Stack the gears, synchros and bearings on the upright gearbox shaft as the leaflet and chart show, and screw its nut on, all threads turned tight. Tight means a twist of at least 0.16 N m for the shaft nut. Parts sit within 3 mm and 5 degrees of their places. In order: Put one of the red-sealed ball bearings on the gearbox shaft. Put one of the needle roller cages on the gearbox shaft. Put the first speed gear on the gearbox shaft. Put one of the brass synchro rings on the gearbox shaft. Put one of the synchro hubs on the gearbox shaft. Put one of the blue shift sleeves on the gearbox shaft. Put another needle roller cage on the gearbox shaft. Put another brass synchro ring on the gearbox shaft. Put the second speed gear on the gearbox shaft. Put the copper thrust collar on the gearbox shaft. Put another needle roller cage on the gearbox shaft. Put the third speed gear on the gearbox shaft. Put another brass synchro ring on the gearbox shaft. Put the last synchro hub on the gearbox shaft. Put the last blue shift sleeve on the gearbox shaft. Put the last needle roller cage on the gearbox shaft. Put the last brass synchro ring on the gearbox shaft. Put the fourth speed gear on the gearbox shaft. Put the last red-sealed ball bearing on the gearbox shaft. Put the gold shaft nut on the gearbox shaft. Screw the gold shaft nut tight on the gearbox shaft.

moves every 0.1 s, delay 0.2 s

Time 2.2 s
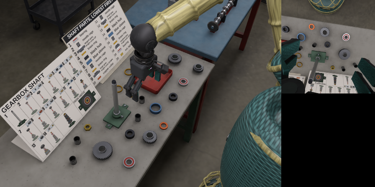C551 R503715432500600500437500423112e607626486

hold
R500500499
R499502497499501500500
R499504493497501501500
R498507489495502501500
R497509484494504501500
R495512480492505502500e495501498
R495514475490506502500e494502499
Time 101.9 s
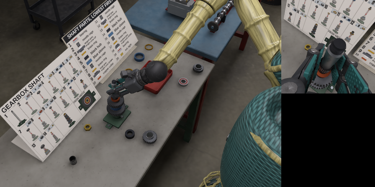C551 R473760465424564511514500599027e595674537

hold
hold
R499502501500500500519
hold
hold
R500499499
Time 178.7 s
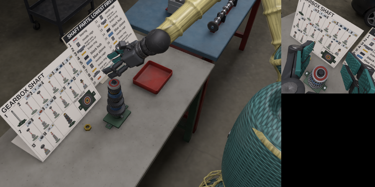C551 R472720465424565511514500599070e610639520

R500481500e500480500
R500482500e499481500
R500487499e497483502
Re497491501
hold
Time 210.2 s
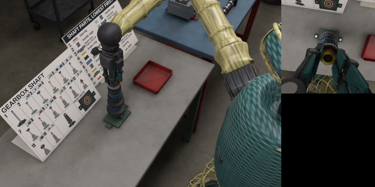C551 R473740465500600500571500571030e552676556

R501500499500544500500
R500500499499534499500
R500500499500523500500
R500500499500510500500
hold
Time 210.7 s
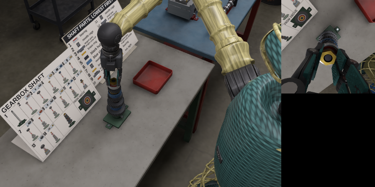C551 R473740465500600500600500498030e553673555

hold
R500500499500500500513
hold
hold
hold
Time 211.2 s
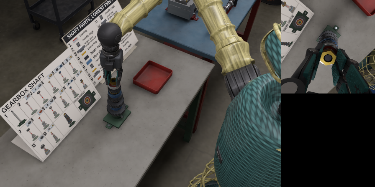C551 R473740465500600500599500484035e553672554

R501499500500493500500
R501499500500482500500
R500500499500470500500
R500500499500459500500
R500499499500452500500
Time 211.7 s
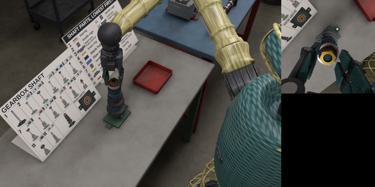C551 R473740465500600500600500503043e553673555

R500499500500451500500
R500500500500451501500e498511503
R500500499500451501500
R501500499500450500500
R501499499500451500500
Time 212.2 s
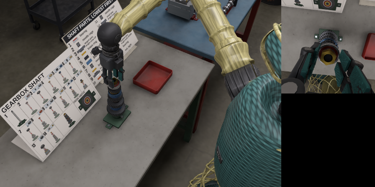C551 R473740465500600500559500581043e552677556

R500499499500451500500
R500500500500451500500
R500500500500451501500
R500500499500450501500e498508502
R501499499500450500500
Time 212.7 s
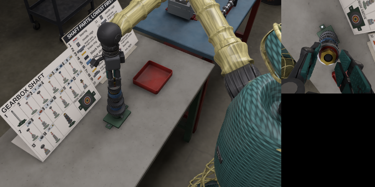C551 R473740465500600500468500595043e551680557

R500500500501451500500
R500500499500450501500
R500500499500450500500
R500499500500451500500
R500499499500451500500
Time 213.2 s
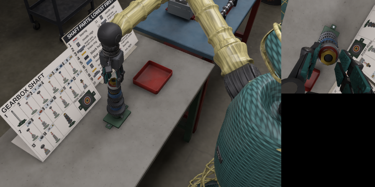C551 R473740465500600500404500528043e550683558

R501500499500451500500e498507501
R500500499500451501500
R500500500500451501500
R501500500501450500500
R500499499501450500500
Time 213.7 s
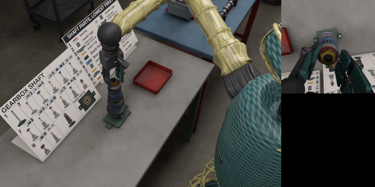C551 R473739465500600500422500438043e550686558

R500499499500451500500
R500500499500451500500
R501500500500454500500
R500500499500463500500
R500499499500475500500
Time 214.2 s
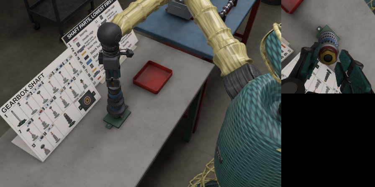C551 R473739465500600500505500400043e549687558

R500499499500488500500
hold
hold
R501500500500500500472
hold
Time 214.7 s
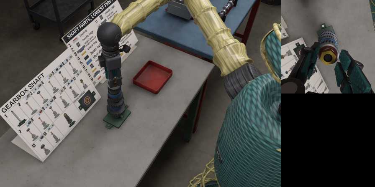C551 R473739465501600500536500407043e549688558

hold
hold
R500499499500504500500
R500500499500515500500
R500500499500528500500e499502500
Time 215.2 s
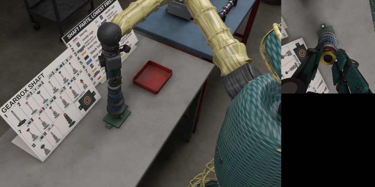C551 R473739465501600500535500406030e549688558

R500500499500539500500
R500500499500546500500
R500500499500549500500
R500500500500550500500
R500500500500550500500
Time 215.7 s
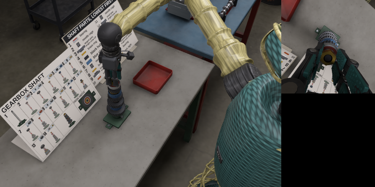C551 R473740465500600500469500405030e549688558

R500500500500550499500
R500500500500550499500
R500500500500549500500
R500500500500550500500e500498499
R500500500500550499500
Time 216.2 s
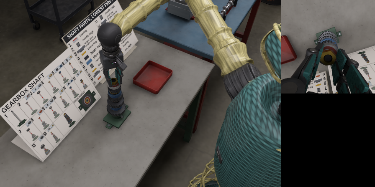C551 R473740465500600500404500471030e550685558

R500500500500549499500
R501500500500549500500
R501500500500549500500
R501500500500549499500
R501500500500550499500e500497499
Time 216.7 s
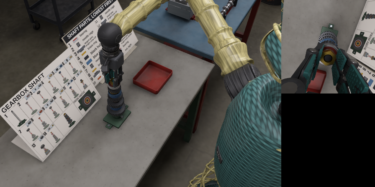C551 R473740465500600500421500561030e550683557

R501500500499550499500
R501500500499550499500
R501500500500550499500
R501499499500550499500
R501499499500549500500
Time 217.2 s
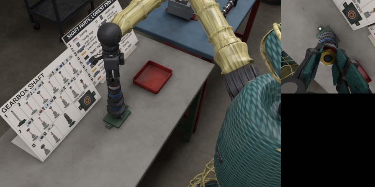C551 R473740465500600500504500600030e551680557

R501499499500549500500e501496499
R501499499499549499500
R501499499499550499500
R501499499500550500500
R501499499500547500500
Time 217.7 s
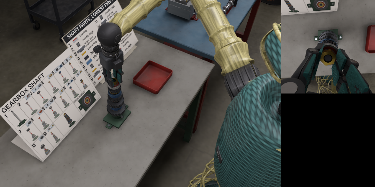C551 R473740465500600500584500554030e552677556

R501499499500539500500
R501499499500528500500
R500499499500514500500
R500499499500504500500
hold
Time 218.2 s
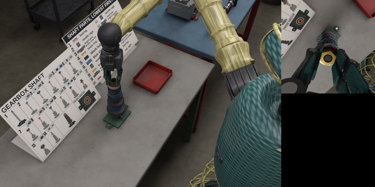C551 R473740465500600500599500486030e553672555

hold
R500499499500500500513
hold
hold
R501500499
R501500499500498500500
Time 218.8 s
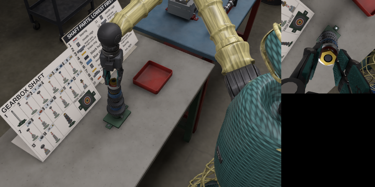C551 R473740465500600500599500484043e553672554

R500500499500488500500e499506502
R500500499500475500500
R500500500500463500500
R500499500500455500500
R500499499500452500500
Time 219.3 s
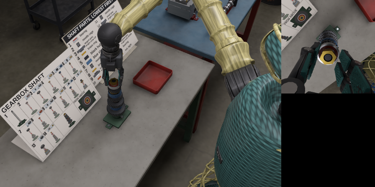C551 R473740465500600500600500504043e553674555

R500500499500451500500
R500500500500451500500
R500499500500452501500
R501500499500452501500e498510503
R501500499500451500500
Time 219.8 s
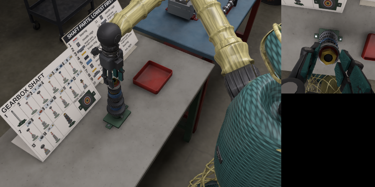C551 R473740465501600500558500582043e552677556

R500500499500451500500
R500499499500451500500
R501499500500451500500
R500500500500451501500
R500500499500451501500
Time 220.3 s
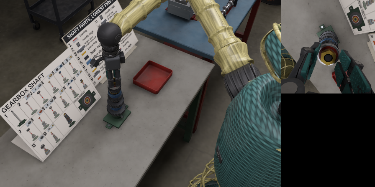C551 R473740465500600500468500595043e551681557

R500499499500451500500
R500499499500452500500e498508502
R500500499500452500500
R500500500501451501500
R500500500501451501500
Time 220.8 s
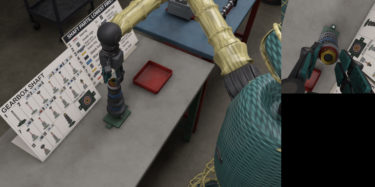C551 R473739465500600500405500530043e550684558

R501499499500451500500
R501499499500453500500
R500500499500462500500
R500500499500472500500
R500500499500485500500
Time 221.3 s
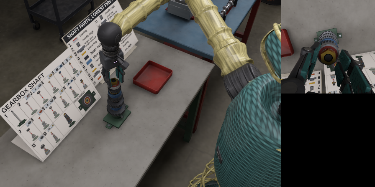C551 R473739465500600500419500441043e550686558

hold
hold
R500499500500500500472
hold
hold
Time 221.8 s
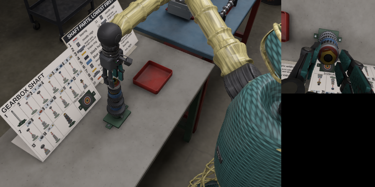C551 R473740465500600500437500422043e549686558

R501500499
R501500499500503500500
R501500499500513500500
R501500499500525500500
R501500499500538500500
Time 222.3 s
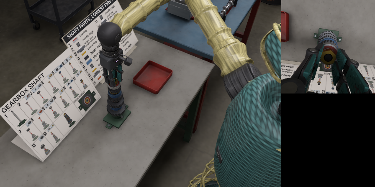C551 R473740465500600500436500423030e549686558

R501500499500548500500e500498499
R501500499500551499500
R501500499500552499500
R501500499500551500500
R501500499500551499500
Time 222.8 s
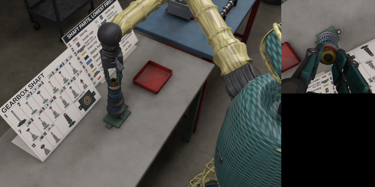C551 R473740465500600500401500487030e550685558

R500500499500551499500
R500500499500551500500e501498500
R500500499499551500500
R500500499499551499500
R500500499500551499500
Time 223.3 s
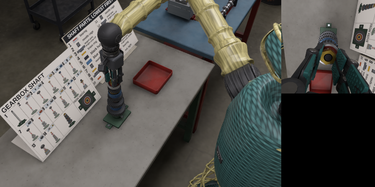C551 R473740465500600501435499576030e551682557

R500500499500551500500
R500500499499551500500
R500500500499552500500e501497499
R500500500500552500500
R500500500500551500500
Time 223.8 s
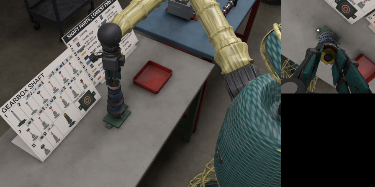C551 R473740465500600500527500596030e551678556

R500500500499551500500
R500500500499552500500
R500500500500548500500e501495498
R500500500500538500500
R500500500500529500500
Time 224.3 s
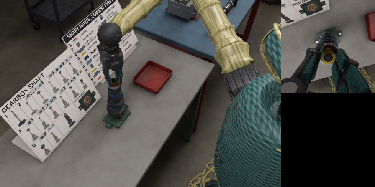C551 R473740465500600500595500530030e553675555

R500500500500521500500
R500500500500515500500
hold
hold
R500500499500503500524
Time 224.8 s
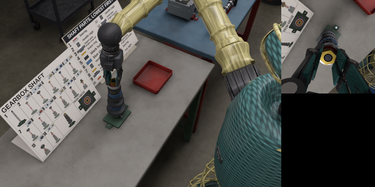C551 R473740465500600500598500482030e553673555

hold
hold
hold
hold
R501494499
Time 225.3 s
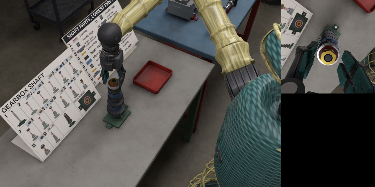C551 R473740465500600500597500478054e553673555

R501487500
R500475500
R500462499
R500458498
R501460499e502488495
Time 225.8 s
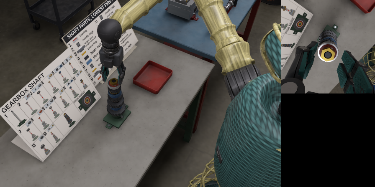C551 R473734465500600500597500477054e554671554

R500470500
R500482500
R500490499
hold
hold
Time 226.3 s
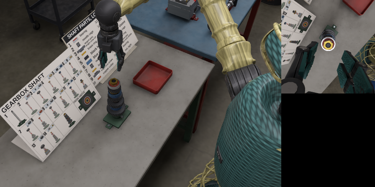C551 R473716465500600500597500477054e556665552

hold
hold
hold
R500500500
hold
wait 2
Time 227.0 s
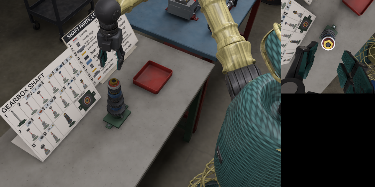C551 R473715465500600500597500477054e556664552

hold
hold
hold
hold
hold
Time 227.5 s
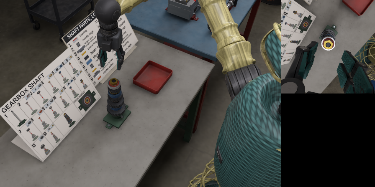C551 R473715465500600500597500477054e556664552

hold
hold
hold
hold
hold
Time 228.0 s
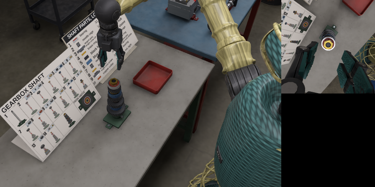C551 R473715465500600500597500477054e556664552

done
